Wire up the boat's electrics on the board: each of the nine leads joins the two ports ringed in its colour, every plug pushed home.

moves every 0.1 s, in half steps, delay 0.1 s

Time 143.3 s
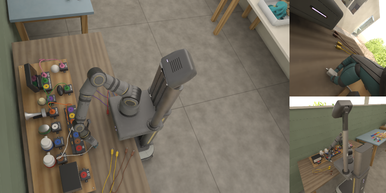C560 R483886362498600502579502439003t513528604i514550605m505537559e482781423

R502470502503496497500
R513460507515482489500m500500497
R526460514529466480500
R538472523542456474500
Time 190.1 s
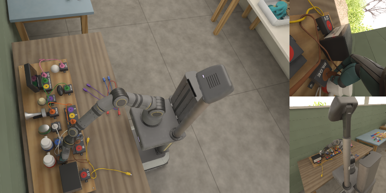C560 R438872336454589496507500400003t514527604i514549606m506537553e514791396

R496504501504500456500
R498504502503500458500t500516495i502482493
R497502503504500470500
hold
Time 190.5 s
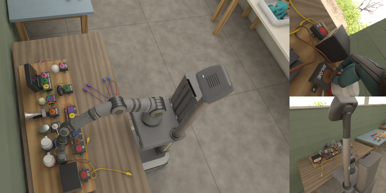C560 R438873336476597498507499400004t513527604i513549606m506537552e512797391

hold
hold
hold
hold
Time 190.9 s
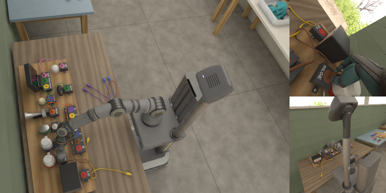C560 R438873336479598499507500400004t511527604i513549606m506537552e511801390

hold
hold
hold
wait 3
R502502502
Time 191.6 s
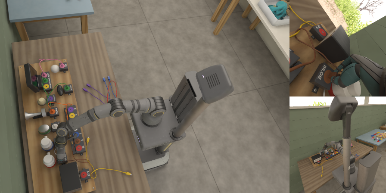C560 R438873336479598499507500400004t511527604i513549606m506537552e511801390

hold
hold
hold
hold
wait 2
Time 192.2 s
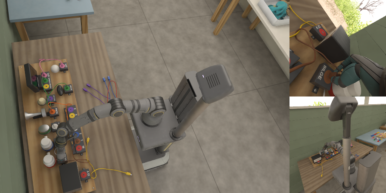C560 R438873336479598499507500400004t511527604i513549606m506537552e511801390

R500506502t504525490i505474487
R501512504498502500500t505530486i506470483
R503514505494500499500i506469483
R503516507492500498500
R503516505496500499500
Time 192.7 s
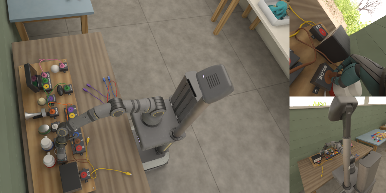C560 R438874336479598497507499400003t509528604i514548605m506537552e511801390

R503516503502500500500t509530486
R501512504498500500500t510531486i506469482
R496512507492500498500
R497514505496500499500
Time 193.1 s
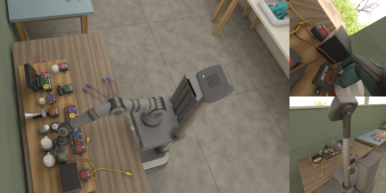C560 R439875336479598495507497400002t505528604i514547605m506537552e511801391

R495514503506500499500
R500514502512500501500
R502514502510500500500
R500508502
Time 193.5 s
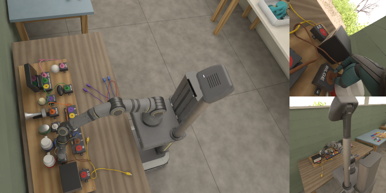C560 R439875336479598496507497400002t505528604i514547605m506537552e511801391

R497502503
R497502503
R497502503
hold
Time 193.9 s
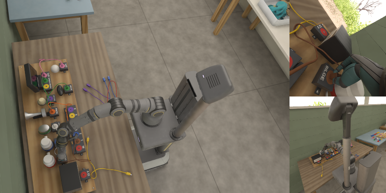C560 R439875336479598497507499400002t505528604i514547606m506537552e511801390

hold
R500500502t510529488i505472485m500500501
R500496500t508515495i502487494m500498503
R502488500t507498500i499506499m500499506
R506474501500500498500t507492501i499512500m499500508
R514438501499502494500t508492500i499513499m499501508
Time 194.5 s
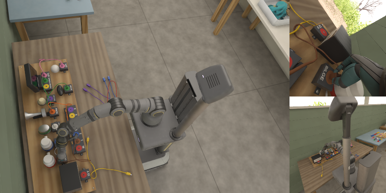C560 R439874336479598498507499400005t508525604i514550605m506536556e511800390

R527406500501504486500t505493500i499511500m499501506
R552402497501508476500t501497500i499504500m500500502
R577418492503510468500
R599450489502510462500t499501500i500498500
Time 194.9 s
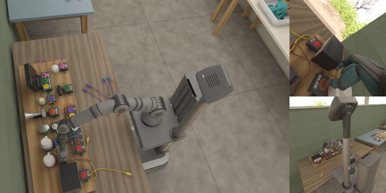C560 R446859335489599499503499400018t514518604i513561605m505537563e515791391

R610478485500510461500
R616502483498510461500
R616514483498510461500
R619520481499510459500e529470498
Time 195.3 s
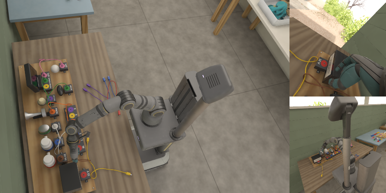C560 R467855332513599499496499400016t513519604i513559605m505536562e522780392

R616520483499510459500
R616522483498510461500
R616522483496512462500
R616524483496512462500
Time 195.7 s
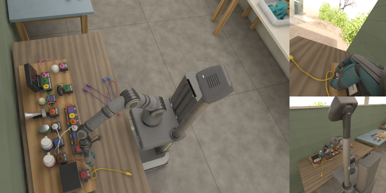C560 R490859329537593496490500401016t513519604i513559605m505536562e527774392

R616526483494510460500
R615532482494510460500
R610540483494510462500
R595556486494510464500
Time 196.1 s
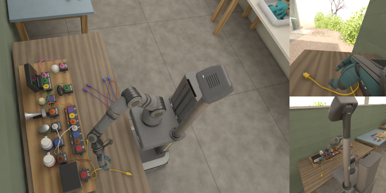C560 R512864325559580490482500402016t513519604i513559605m505536562e529773393

R576566488493508468500
R553566491495506478500
R532556495
R515534499
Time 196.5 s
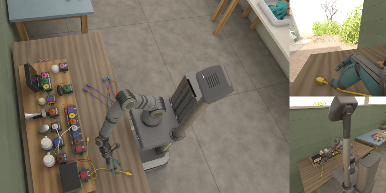C560 R526875322571568484478500403016t513519604i513559605m505536562e522779392

R504514501
hold
hold
R515508497e502502490
R532520493502502498500
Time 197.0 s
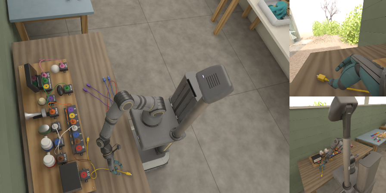C560 R527878322571568484477500403016t513519604i513559605m505536562e520783391

R547534490504504499500
R552538489
R541534491502502500500
R526524495
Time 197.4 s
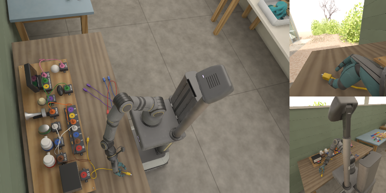C560 R535884320572568484476502403016t513519604i513559605m505536562e519785389

R511512498
hold
R500500500
hold
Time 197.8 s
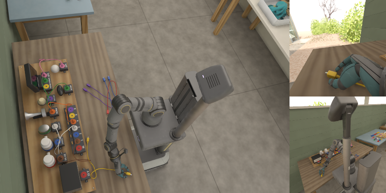C560 R538887319571568484475502403016t513519604i513559605m505536562e518787389

hold
Rt500504500i500496500
hold
Ri500496500
Rt500504500i500496500
Ri500496500
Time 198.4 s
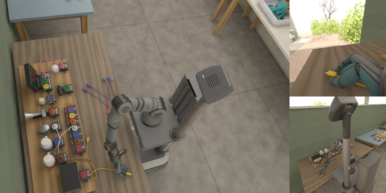C560 R538887319571568484475502403011t513523604i513556605m505536562e518787389

Rt499503500i500496500
Rt499504500i500496500
Ri500496500
Rt500499500
Rt501505498i501494498
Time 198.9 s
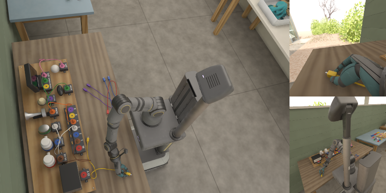C560 R538887319571568484475502403005t513526605i513551606m505536562e518787389

Rt501512496i502489496m500500498
Rt502518494i503485494m500500497
R502494498
R508488492i502485494m500500497
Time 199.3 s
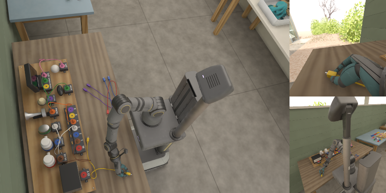C560 R538887319571568484475502403003t513528604i514550605m505536560e518787389

R521474480500498500500m500500497
R536456465500496502500
R547448453500494502500m500500497
R555450445500492502500
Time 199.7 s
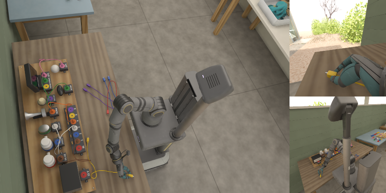C560 R543881315571569485477502403003t513528604i513550605m505537557e520784388

R560462440500490502500
R563472436500490502500m500500498
R564482434500490502500
R564488434500490502500
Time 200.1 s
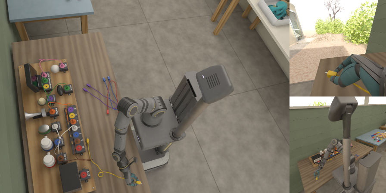C560 R554875303571570489483502401003t513528604i513550605m505537555e525781382

R566492433497490503500m500501498
R568494435497490503500
R566496435499490504500
R566496435500490502500
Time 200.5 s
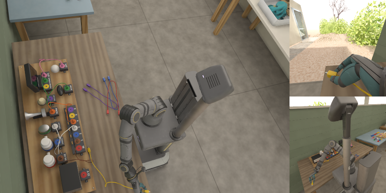C560 R566874291570571494490501401004t513528604i513550605m505538553e529783373

R566496433500490502500
R566494433500490502500
R566494435499490504500
R566496435497490503500
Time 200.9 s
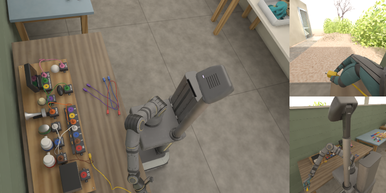C560 R579873278569572499497501400004t513528604i513550605m505538553e536787363

R566496435497490503500
R566494435498490502500
R563494436500492502500
R560494440500494502500
